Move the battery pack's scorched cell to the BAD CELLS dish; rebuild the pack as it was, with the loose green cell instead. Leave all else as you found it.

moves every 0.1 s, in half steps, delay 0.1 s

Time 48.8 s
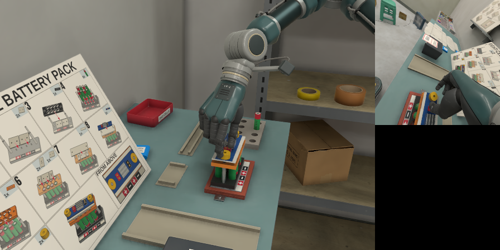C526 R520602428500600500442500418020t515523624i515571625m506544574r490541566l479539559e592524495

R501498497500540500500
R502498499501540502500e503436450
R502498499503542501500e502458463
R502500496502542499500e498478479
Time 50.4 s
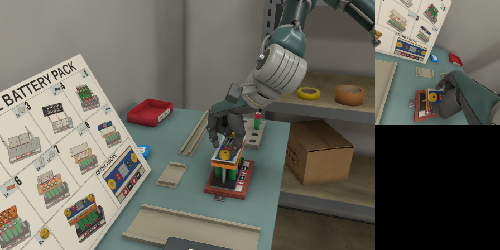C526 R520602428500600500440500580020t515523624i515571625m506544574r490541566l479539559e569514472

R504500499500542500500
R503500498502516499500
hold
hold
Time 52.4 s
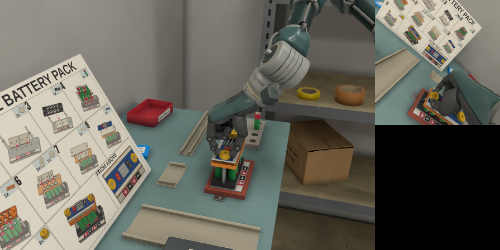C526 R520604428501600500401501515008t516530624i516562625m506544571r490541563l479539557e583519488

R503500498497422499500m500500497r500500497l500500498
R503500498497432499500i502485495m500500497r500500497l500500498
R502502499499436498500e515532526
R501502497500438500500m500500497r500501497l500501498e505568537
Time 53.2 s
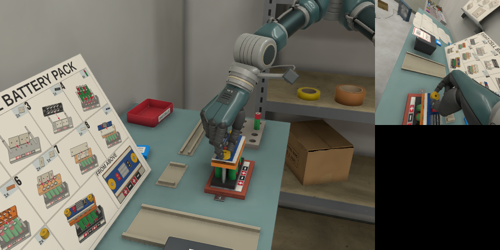C526 R520604428500600501435500424008t515530624i516562625m507544564r490541557l479541552e593536501

R502502499499398498500
R501502497499386498500
R501502497501382497500
R501500497501380497500e408520444
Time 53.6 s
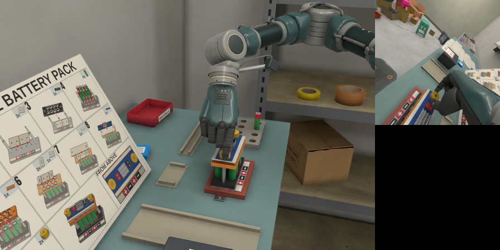C526 R520604428499600500496500400008t515531624i516562625m507545563r490542556l478541551e583552500

R502500496501378497500e409508435
R502500496502378499500e415492429
R501500497502378499500e423486427
R499500496502380499500e435472428
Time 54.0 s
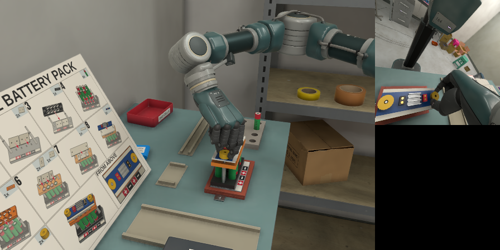C526 R520604428499600499578500438008t516530624i516562625m507545563r490542556l478541551e562553485

R499500496502380499500e445442424
R499498496502380499500e459416424
R501498497504382499500e472420432
R501498497504402499500e483452453
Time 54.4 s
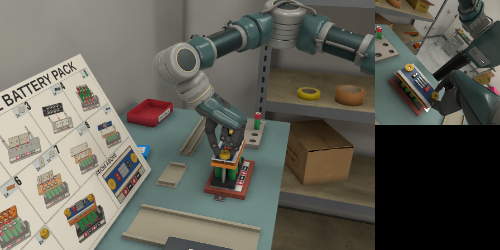C526 R520604428500600499600501506008t516530624i516562625m507545563r490542556l478541551e555544474

R501498497502428499500
R501496497502460499500e497482485
R501494497
R502492496
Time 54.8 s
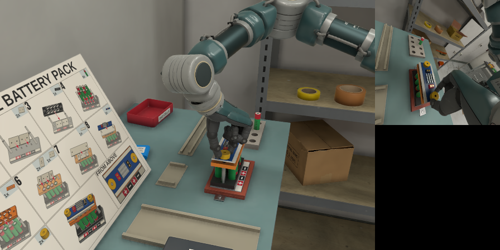C526 R520604428501600499583500556009t516530624i516562625m507545563r490542556l478541551e553537468

R501492497501500502500
hold
R502492496
hold
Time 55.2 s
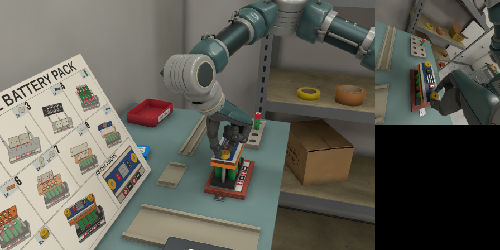C526 R520604428500600500582500557009t516530624i516562625m507545563r490542556l478541551e553535468

hold
hold
R501500497
R501504497e498498497
hold
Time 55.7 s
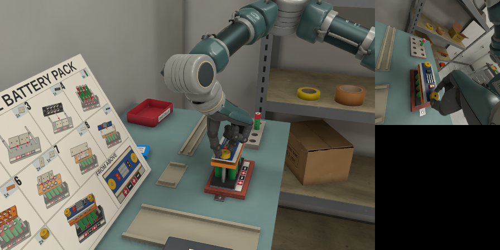C526 R520604428500600500582500557009t516530624i516562625m507545563r490542556l478541551e553535468

hold
hold
R501500497500502500500t500510497i501489497r500501500
R502500496500506500500t500503499i500496499
R502498496t500499500i500501500r500499500
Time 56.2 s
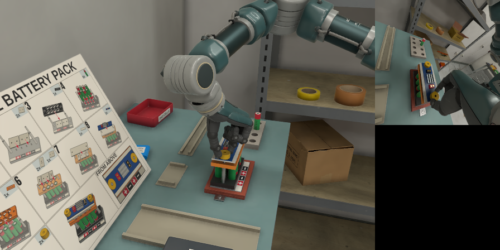C526 R520604428500600500583500556009t516530624i515562625m507545563r490542556l478541551e553535467

R501496497500506500500t500499500i500501500r500499500
R501490497500522500500t500498500i500502500
R502486496500548500500t500498500i500502500
R502488499500580500500t500495500i500505500m500500502r500500501l500499501e510506519
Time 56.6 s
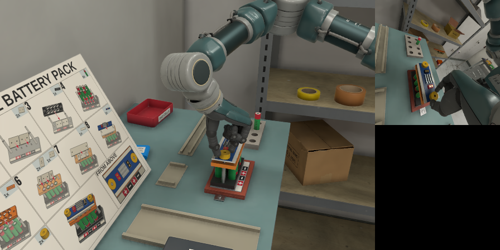C526 R520603428500600500589500546012t516528624i515565626m507545563r490542556l478541551e553535468

R502496499500604500500t500495500i500506500m500501504r500498503l501498503e521504532
R502498499501616502500m500500506r500499506l501498505
R503500498501618502500m500500506e542504556
R503500498500618500500m500499505r500500503
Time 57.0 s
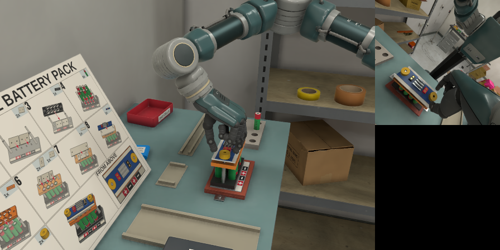C526 R520602428500600500594500466020t515523624i515571626m507545569r490540562l479539556e560536477

R502500499498620501500r500500502l500500502
R503500498498620501500r500500502
R503500498499620503500m499500502r500500502l500500502e583518575
R502500496501618502500r500500502
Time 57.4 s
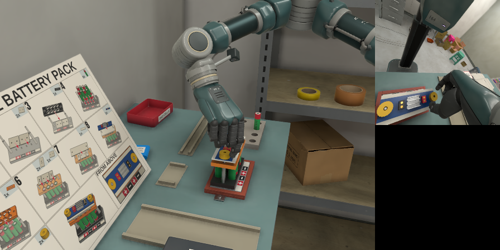C526 R520602428500600500547500412020t516523624i515571626m507545572r490540564l478539558e570537488

R502500496501618502500r500500502l501500502
R502500496499614503500m500499501e579460529
R502500496499606503500
R502498496499588503500e548426490
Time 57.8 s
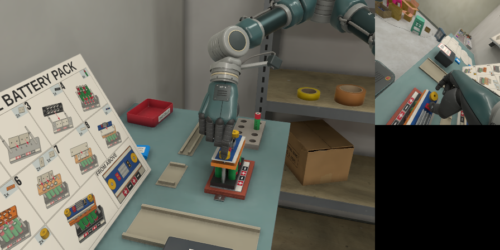C526 R520602428501600500469500405020t516523624i515571626m506544574r490540566l479539560e587534498

R502498496499566503500
R501498494501552502500
R501498497500546500500e506414448
R501498497500546500500e500414438
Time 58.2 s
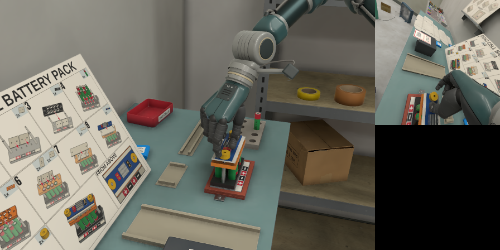C526 R520602428500600500427500431020t516523624i515571626m506544574r490540566l479539560e593515490

R502498499500546500500e498440451
R503500498500544500500e499468469
R502500499500544500500e498490489
R501500497500544500500e494510506
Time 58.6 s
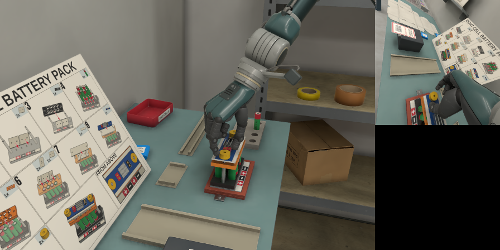C526 R520602428500600500412500453020t516523624i515571626m506544574r490540566l479539560e593506483

R498498497501544502500e492526520
R499500496500548500500e485538524
R499498496500570500500e467550522
R501498497501596502500e439556509
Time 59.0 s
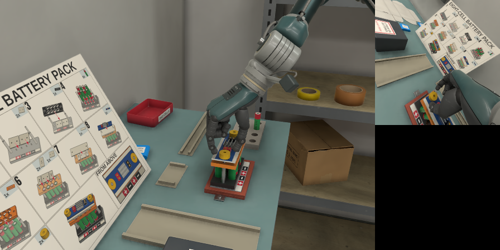C526 R520602428501600500401500484020t516523624i515571626m506544574r490540566l479539560e592510486

R499498498501614502500
R501500497501618502500
R501498494500620500500
R502498496502618499500e424486411
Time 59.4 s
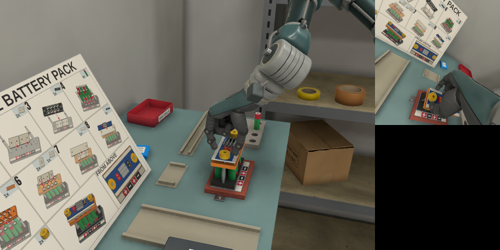C526 R520602428500600499425500566020t516523624i515571626m506544574r490540566l479539560e573515477

R503500498502600499500
R503500498502574499500
R503500498500542500500
hold
